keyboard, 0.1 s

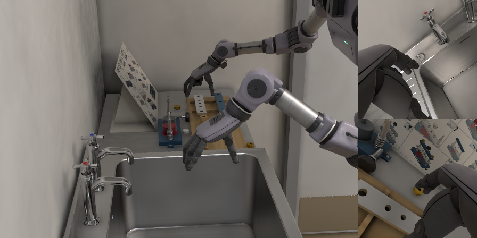R 67 848 2217, -2 100 0, -100 -2 -4, 96, tips 15 -8 124, 26 104 125, 5 104 125, -11 40 66, -27 38 60. L 63 630 1188, 0 100 0, 100 0 4, 96, tips 15 12 123, 26 -105 124, 5 -106 125, -16 -106 122, -40 -102 103. Base. Camera 923, -1 40 92, 100 3 0

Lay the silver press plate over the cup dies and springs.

R> a1 f7 x19 thumb 0 3 0 index 0 -4 0 middle 0 -4 0
